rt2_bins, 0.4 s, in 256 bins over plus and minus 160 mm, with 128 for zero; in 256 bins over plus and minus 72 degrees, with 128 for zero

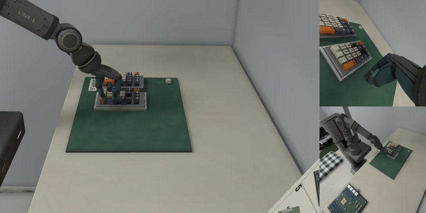R 441 121 67, -1 0 -100, 97 25 -1, 5, tips 13 26 104, 13 49 105, 5 38 53. Base. Camera 520 -911 607, 5 87 -48, 100 -4 3

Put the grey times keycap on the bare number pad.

0 142 148 127 128 128 174 255 128 128 128 128 128 128 128 128 128 128 128 128
